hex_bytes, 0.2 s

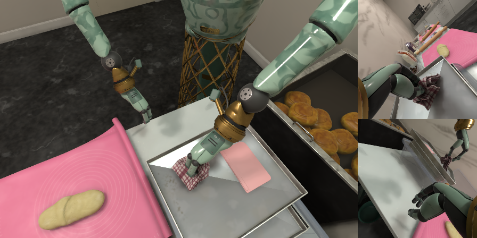R -122 567 368, 0 100 -1, 62 -1 -79, 15, tips 13 26 104, 18 53 105, 3 53 105. L 36 458 157, -12 99 -11, 72 17 68, 2, tips 13 -34 103, 17 -48 105, 4 -49 105. Camera 1355, -1 85 53, 100 1 0

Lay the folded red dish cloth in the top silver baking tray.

8047FC7FE800800800CFB8008008008008008008008008008058978BB6F280A806FEA800800800800800800800800800
